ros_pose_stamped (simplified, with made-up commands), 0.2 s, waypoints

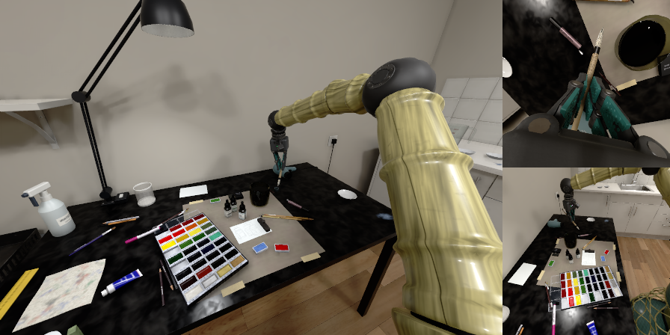R 885 -442 191, 1 -16 -99, 62 77 -12, 10. Base. Camera 138 -30 562, 86 -29 -42, -32 -95 0
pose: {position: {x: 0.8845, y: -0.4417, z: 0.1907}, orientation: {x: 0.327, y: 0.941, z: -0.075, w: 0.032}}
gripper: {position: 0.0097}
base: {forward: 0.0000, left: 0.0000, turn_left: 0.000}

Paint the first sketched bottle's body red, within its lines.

pose: {position: {x: 0.8871, y: -0.4103, z: 0.2062}, orientation: {x: 0.366, y: 0.921, z: -0.092, w: 0.098}}
gripper: {position: 0.0001}
base: {forward: 0.0001, left: 0.0000, turn_left: 0.000}
